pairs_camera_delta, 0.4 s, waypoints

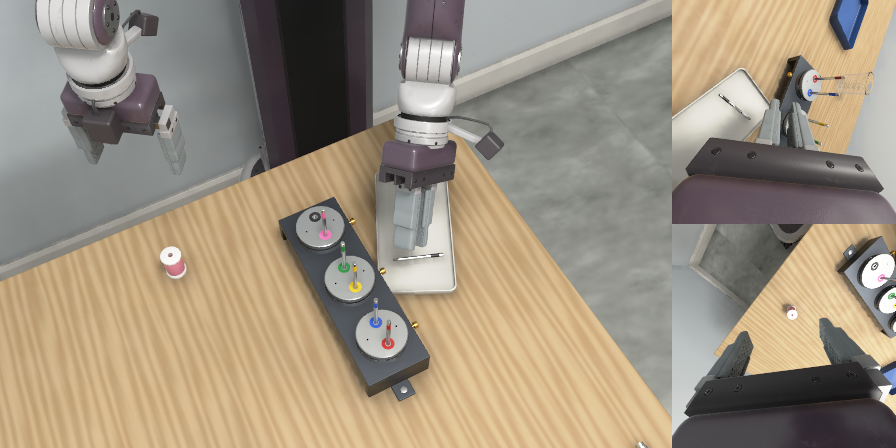R -239 -83 976, 4 54 84, 98 13 -14, 94. L 94 16 1027, -8 96 28, -64 16 -75, 16. Camera 983, -4 -54 -84

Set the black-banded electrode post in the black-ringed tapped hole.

R: position x=+0 y=+0 z=+0 | L: position x=+19 y=-8 z=+22 rotation rx=+24.9 ry=-27.5 rz=-19.9
